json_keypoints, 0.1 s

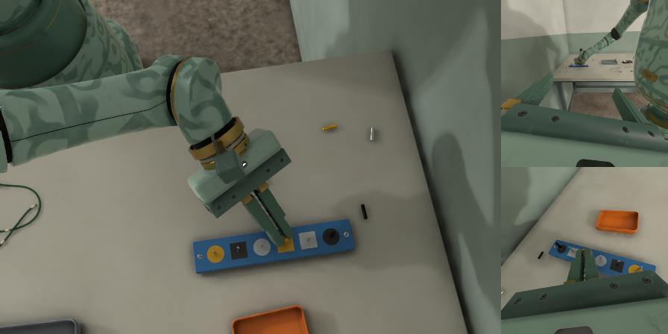R 380 -631 37, 32 -77 -56, -92 -38 0, 4. L 358 108 234, -7 -99 -8, -96 9 -26, 110. Camera 325 -744 658, 7 31 -95, 96 -27 -2
{"right": {"points": [342.5, -539.0, 104.0, 391.4, -626.4, 36.9, 369.2, -635.6, 36.9]}, "left": {"points": [367.0, 227.3, 243.3, 295.6, 113.9, 217.0, 420.7, 102.0, 250.2]}}

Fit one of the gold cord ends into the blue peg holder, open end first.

{"right": {"points": [341.8, -539.4, 100.9, 389.0, -627.6, 33.8, 370.4, -635.3, 33.8]}, "left": {"points": [367.1, 227.2, 243.3, 295.8, 113.9, 217.0, 420.9, 102.0, 250.2]}}
